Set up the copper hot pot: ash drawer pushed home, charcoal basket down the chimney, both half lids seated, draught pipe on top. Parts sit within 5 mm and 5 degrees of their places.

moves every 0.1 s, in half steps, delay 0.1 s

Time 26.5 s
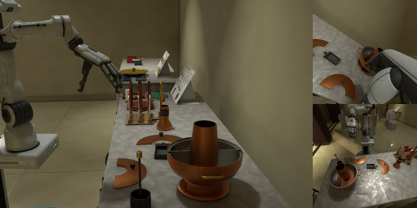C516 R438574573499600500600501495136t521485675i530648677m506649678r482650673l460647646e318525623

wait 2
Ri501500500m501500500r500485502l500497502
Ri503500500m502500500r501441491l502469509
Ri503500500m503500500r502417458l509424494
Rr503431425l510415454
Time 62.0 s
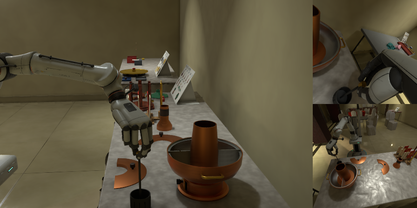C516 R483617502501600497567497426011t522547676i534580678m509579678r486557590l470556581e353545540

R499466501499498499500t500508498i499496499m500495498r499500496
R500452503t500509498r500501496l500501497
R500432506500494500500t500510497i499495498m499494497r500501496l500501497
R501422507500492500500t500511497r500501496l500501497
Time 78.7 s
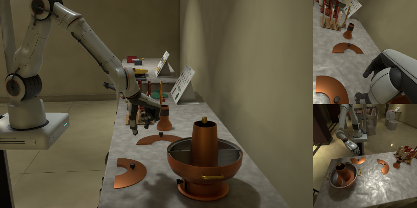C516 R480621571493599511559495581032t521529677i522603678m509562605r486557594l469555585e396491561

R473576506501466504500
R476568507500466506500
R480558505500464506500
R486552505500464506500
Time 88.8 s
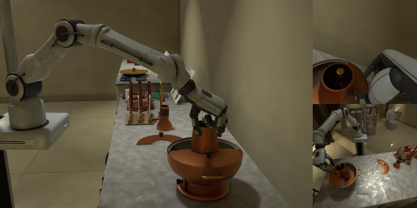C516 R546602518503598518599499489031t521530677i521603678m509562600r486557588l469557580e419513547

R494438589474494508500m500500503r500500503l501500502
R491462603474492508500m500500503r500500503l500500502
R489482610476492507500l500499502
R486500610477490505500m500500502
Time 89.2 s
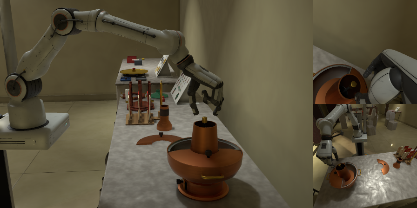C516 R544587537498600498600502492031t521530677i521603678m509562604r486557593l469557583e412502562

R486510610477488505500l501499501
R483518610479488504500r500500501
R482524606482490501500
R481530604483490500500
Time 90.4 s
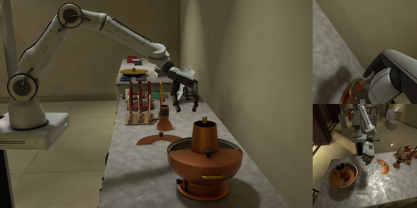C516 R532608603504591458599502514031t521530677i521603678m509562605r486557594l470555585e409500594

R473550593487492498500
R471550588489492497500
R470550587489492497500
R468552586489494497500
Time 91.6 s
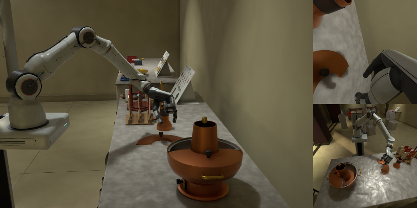C516 R511643661517575436597500526031t521530677i521603678m509562605r486557594l470555585e411529632

R459554570492500497500
R471548547494500497500
R484540521
R493522504
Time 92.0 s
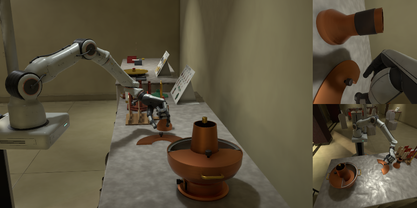C516 R504653673519571432597499526031t521530677i521603678m509562605r486557594l470555585e409540640

R499504499
hold
hold
R499498499500500500500
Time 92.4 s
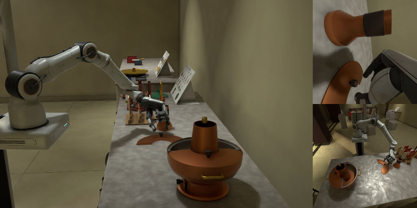C516 R503656674519571432597499526031t521530677i521603678m509562605r486557594l470555585e409542641

hold
R499508499t500505500i500493500
R502526496
R503536494499498499500t500505500i500493500
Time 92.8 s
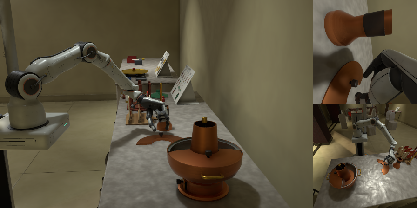C516 R503658674519571432597499526027t521532677i521600679m509562605r486557594l470555585e410544642

R502526496t500504500i500493500
R499512499t500504500i500493500
R497502500t500504500i501493500
Rt500505500i501493500
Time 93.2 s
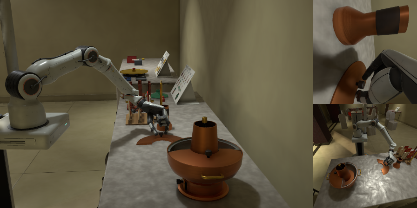C516 R504663673520570432596498527019t522537677i522592679m509562605r486557594l470555585e410547642

Rt500505500i501493500
Rt499505500i500493500
Rt500505500i500498499
Rt500501500i500496499
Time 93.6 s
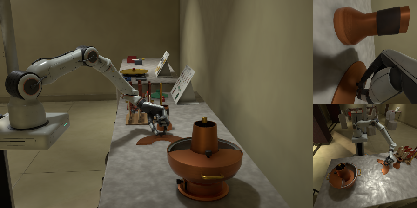C516 R504663674520570432596498527009t521543677i522584679m509562606r486557594l470555585e410547643

Rt501510497i502488496m500500498r500500498l500500498
Rt501519494i503479493m500499495r500500496l501500496
Rt502525492i504473490r500500496
Rt502525492m500500495r500500496l501501496
R499496499m500500495r500500496l501501496
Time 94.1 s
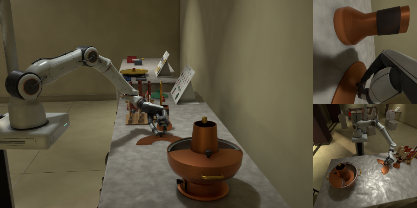C516 R504663673520570432596498527007t522544677i522582678m509562602r486557590l470555581e410547643

Rr500500496
Rm500500496r500501496l500501497
Rm500500496r500501496l500501497
hold
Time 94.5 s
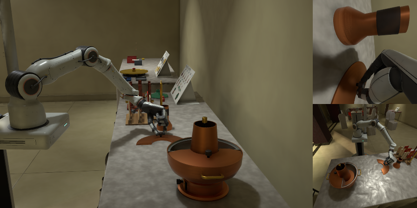C516 R504663673520570432596498527007t522544677i522582678m509562596r486558585l470557577e410547642

Rt502526491m500500496r499501496l500501497
R500496497
Rt502525492m500501496r499502498l500501498
hold
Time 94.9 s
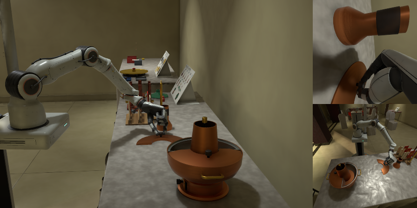C516 R504663673520570432596498527007t522544676i522582678m509562592r486558581l469558573e410547642

R497496497m500501498r500502499l500501499
hold
R497492497
R502474490
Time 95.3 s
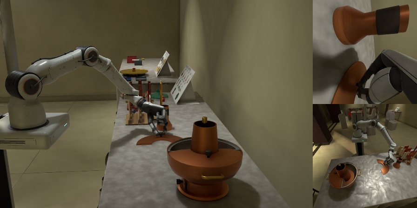C516 R504663673520570432596498527008t522544677i522582678m509564589r486560580l469559572e411547642

R510452476
R522438451
R533436427
R537438417
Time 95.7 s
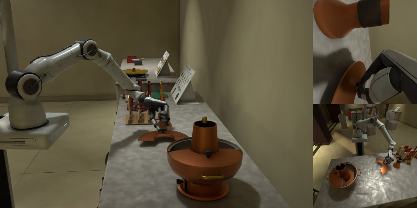C516 R509651663521570432596498527007t522544677i522582678m509564589r486560580l469559572e412535636

R537440417
R539440416499502501500
R539440416
R539440416
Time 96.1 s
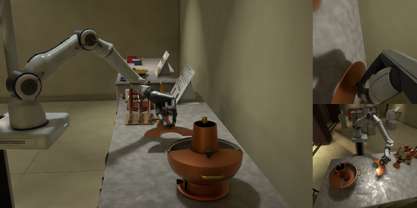C516 R518639645520570432596499527007t522544677i522582678m509564589r486560580l469559572e414523624

R539442413
R537446412499502499500
R536448410
R536452410
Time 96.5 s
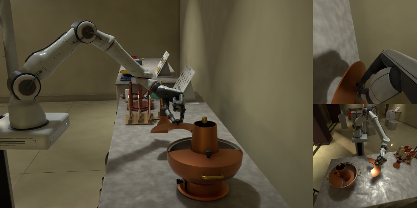C516 R526629629519570431597499526007t522544677i522582678m509564589r486560580l469559572e415516616

R535456406
R530462404
R529464400
R526468400500502497500
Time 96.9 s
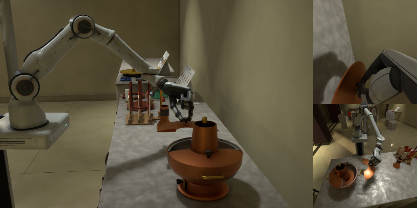C516 R536619606519570431597499526007t522544677i522582678m509564589r486560580l469559572e416509602

R525472396
R524476394500502500500
R522476399
R521480400499502499500
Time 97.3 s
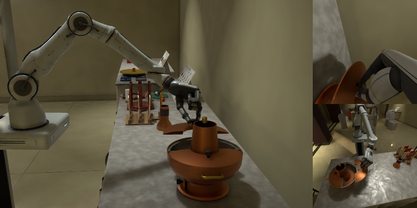C516 R542614583518570431597499524007t522544677i522582678m509564589r486560580l469559572e416506592

R518484403
R510498424
R502510451
R499510476
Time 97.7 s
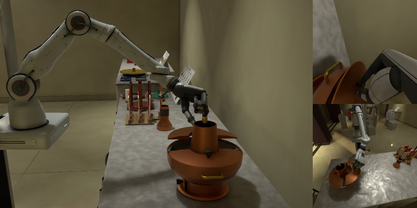C516 R545614566518570431597499524007t522544677i522582678m509564589r486560580l469559572e418506585

hold
hold
hold
hold
